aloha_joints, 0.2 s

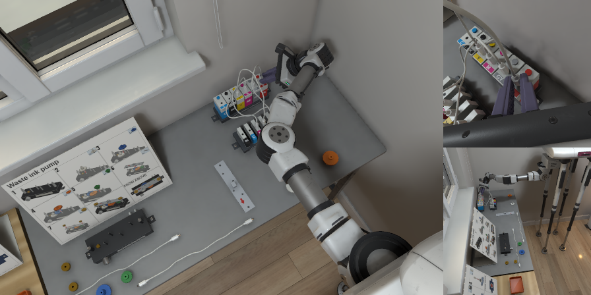R joints -6 88 103 68 -49 -98 -116, 902 -154 122, 46 59 -66, 79 -61 1, 11. Torso joints 652. Base. Camera 309 246 1245, 37 -12 -92, -49 -87 -8
[-0.113, 1.530, 1.802, 1.185, -0.856, -1.709, -2.027, 0.10, 0.652, 0.000, 0.000, 0.000]

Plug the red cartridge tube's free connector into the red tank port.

[-0.112, 1.526, 1.819, 1.180, -0.872, -1.685, -2.026, 0.00, 0.651, 0.000, 0.000, 0.000]
